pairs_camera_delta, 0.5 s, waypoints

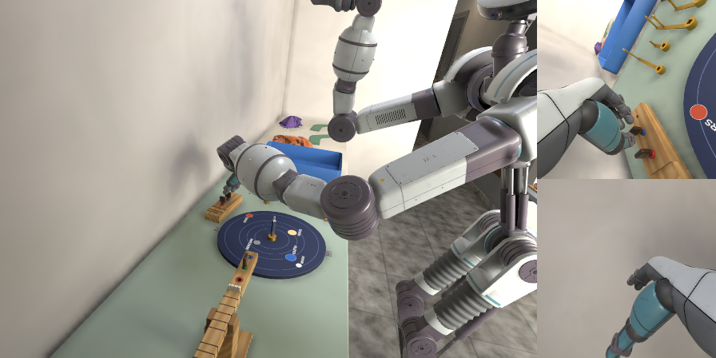R 86 -627 1017, -90 15 -42, -44 -45 78, 119, tips 21 -14 152, 30 130 154, 6 130 155. L -153 37 1203, -47 70 54, -39 38 -84, 16, tips 21 -40 153, 34 -77 154, 9 -76 154. Base. Camera 624, 10 -91 -41

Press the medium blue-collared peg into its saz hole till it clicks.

R: position x=+0 y=+0 z=+0 thumb thumb_x=+0 thumb_y=+0 thumb_z=+0 index index_x=+0 index_y=+0 index_z=+0 middle middle_x=+0 middle_y=+0 middle_z=+0 | L: position x=-2 y=+16 z=+7 rotation rx=+0.0 ry=-0.1 rz=+0.0 grip=+1 thumb thumb_x=+0 thumb_y=+0 thumb_z=+0 middle middle_x=+0 middle_y=+0 middle_z=-1 | base forward=+0 left=+0 turn_left=+0.0
